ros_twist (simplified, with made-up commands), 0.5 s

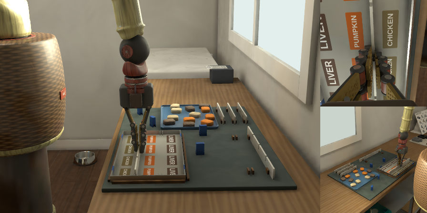R 462 -170 47, 1 0 -100, -100 -3 -1, 3. Camera 583 -1283 487, -5 96 -28, 100 5 -2

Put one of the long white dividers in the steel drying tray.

twist: {linear: {x: 0.000, y: -0.001, z: -0.001}, angular: {x: 0.00, y: 0.00, z: 0.00}}
gripper: {position: 0.018}
